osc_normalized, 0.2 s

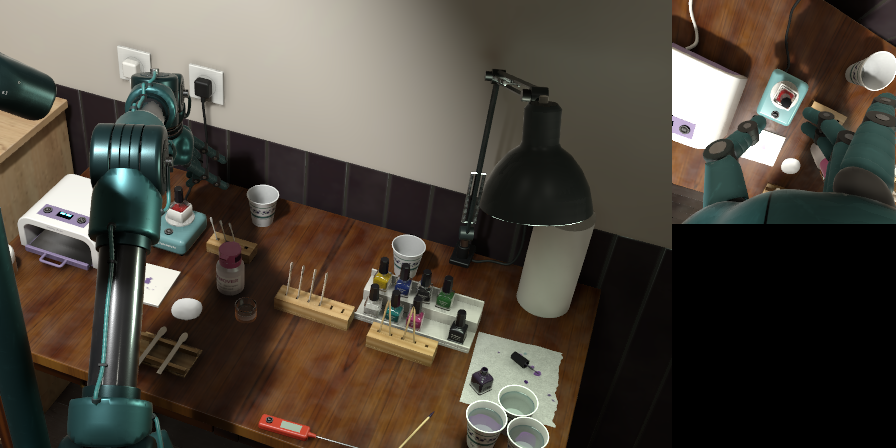R 324 722 171, 12 24 -96, 95 -31 4, 44, tips 0 -32 144, 35 100 131, 12 30 147, -12 30 147, -35 101 131. Camera -64 -776 1299, 35 69 -63, 91 -41 6

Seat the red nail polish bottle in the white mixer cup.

[-0.075, -0.172, 0.169, 0.000, 0.000, 0.000, 0.30, 0.000, 0.000, 0.000, 0.000, 0.000, 0.000, 0.000, 0.000, 0.000, 0.000, 0.000, 0.000, 0.000, 0.000, 0.000]
